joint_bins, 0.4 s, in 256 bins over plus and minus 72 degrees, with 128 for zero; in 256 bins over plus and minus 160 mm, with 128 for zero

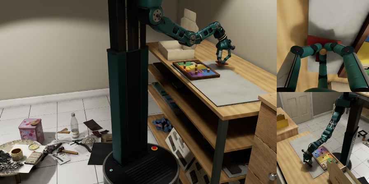R joints -91 54 50 -28 -75 -135, 121 611 57, 0 1 -100, -69 -72 0, 8, tips 0 -12 151, 10 6 151, -11 6 152. Torso joints 639. Base. Camera 1185 -946 675, -71 56 -42, 62 79 -1

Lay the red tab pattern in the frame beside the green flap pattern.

128 128 131 128 126 127 0 128 126 129 130 129 130 126 129 130 128 128 128 128
